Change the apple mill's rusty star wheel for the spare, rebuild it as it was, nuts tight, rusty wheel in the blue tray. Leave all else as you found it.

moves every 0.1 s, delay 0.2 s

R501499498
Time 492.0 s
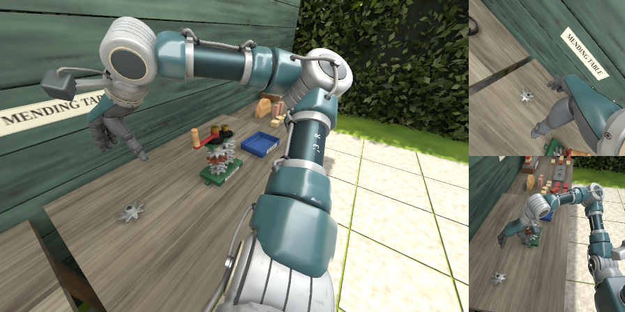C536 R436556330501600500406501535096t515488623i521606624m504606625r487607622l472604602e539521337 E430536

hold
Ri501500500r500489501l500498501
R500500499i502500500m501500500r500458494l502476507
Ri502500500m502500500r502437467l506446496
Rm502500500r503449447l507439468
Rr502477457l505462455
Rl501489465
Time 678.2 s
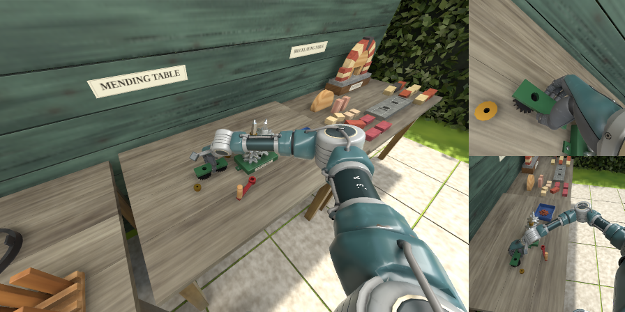C543 R474636380500600500446500584040t516519624i520574625m503574625r487574621l473571609e561566327 E477542

Rt502540485i500475493m501486496
R500498499t501537487i500477494
R500491499t500534489i500478495m500488497r501495499
R500480499t500533490i500479495
R500465499t500531490i500480495
R501454499500499500500t499530491i500481495m501489497r500496499e504480500
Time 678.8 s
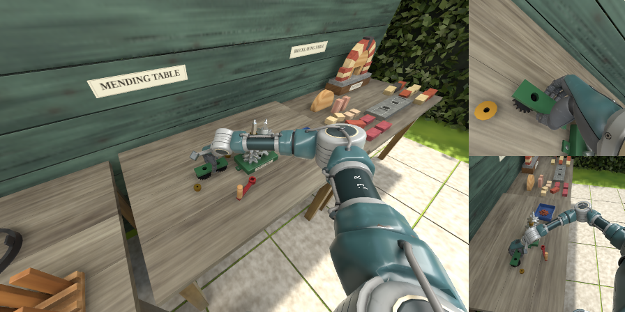C543 R474633380500600500446500584040t516519624i521574626m503574625r488574622l473569609e562564327 E477542

R504448500t499528492i500482496m501490497e507476499
R507445501t499529492e508475497
R510445502
R514445503t500530492i499483496
R518447505
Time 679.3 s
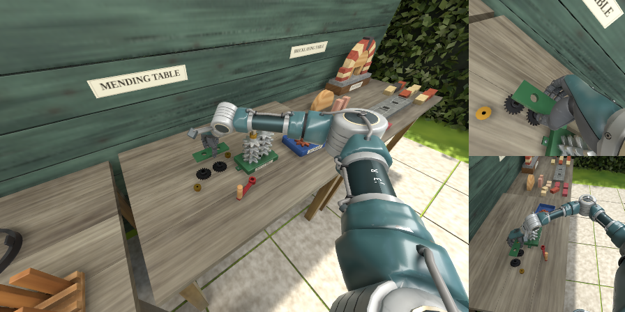C543 R477608381500600500446500584041t515518624i522573626m504574625r487574622l473569609e566553326 E477542

R522450506500499499500t501532491i499482496
R526453508e512483493
R530455509t501533490i499482495m500489497r501496499
R534459511
R538465512500499500500
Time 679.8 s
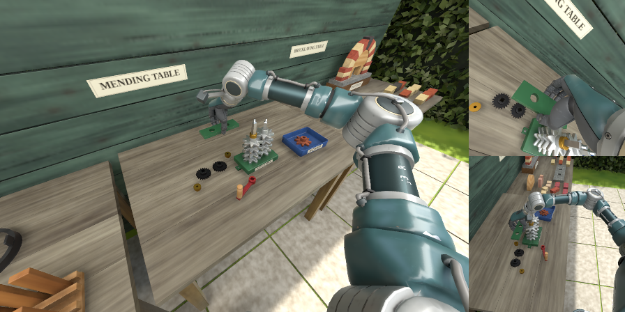C543 R489584385501600500445500583041t515518624i521573626m504574625r487574622l473569609e573545322 E477542

R542471514
R546477514
R547486515t501534489i500481495e517500489
R547495515e516503490
R540507513e513507493
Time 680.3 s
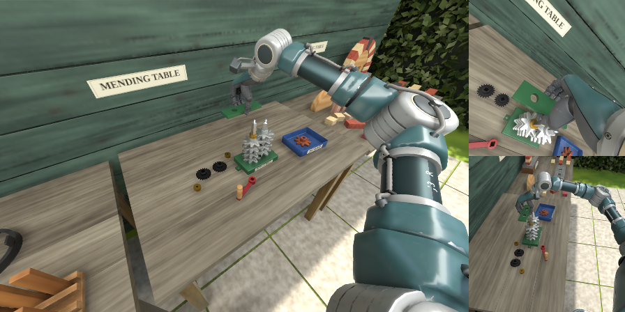C543 R511571393501600500444500583040t515518624i520573625m504573625r488574621l473569609e582544317 E477542

R531517510e512510493
R519520505e508509496
R509517502e505508497
R502509499e502505499
Re500502500
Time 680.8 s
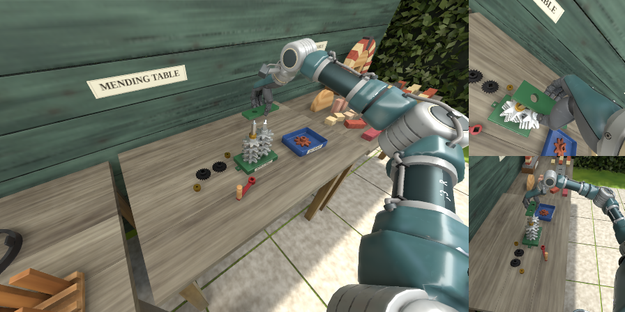C543 R525579398501600500444501583040t515518624i521573626m504574625r488574621l473569609e587548313 E477542

hold
R499498498
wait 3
R499504499500499501500
R498510499501498503500
R499515499
